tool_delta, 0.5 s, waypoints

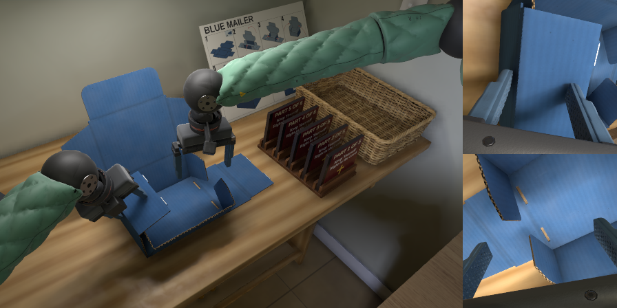R -22 634 645, 0 100 0, -92 0 -38, 110. L -175 649 536, 28 85 45, 75 -49 45, 58. Base. Camera 751, 5 67 74, 100 -7 0

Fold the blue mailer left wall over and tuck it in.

R488485501500501617494 L501499502500500500499 B500500500
